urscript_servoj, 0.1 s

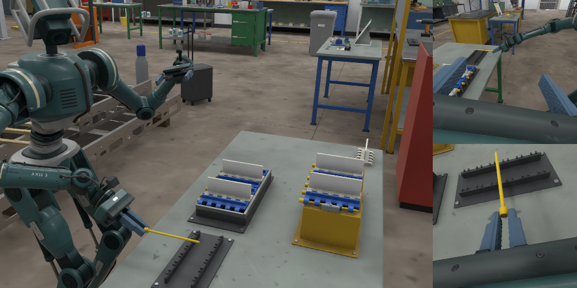R joints 39 68 -57 104 20 -37 -118, 576 -368 65, 85 0 -53, 1 -100 1, 11. L joints 18 41 23 115 -57 88 -51, 374 248 319, 18 -98 -11, -96 -16 -22, 110. Torso joints 406. Base. Camera 1089 -1216 709, -31 87 -37, 94 35 2
servoj([0.6865, 1.1875, -1.0007, 1.8151, 0.3410, -0.6407, -2.0660]) # right
rq_move(229) # right
servoj([0.3064, 0.7084, 0.4099, 2.0065, -0.9864, 1.5432, -0.8883]) # left
rq_move(0) # left
set_torso([0.406])
set_base([0.000, 0.000, 0.0000])

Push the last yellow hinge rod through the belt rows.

servoj([0.6085, 1.1937, -0.9810, 2.0000, 0.2087, -0.7854, -1.9372]) # right
rq_move(255) # right
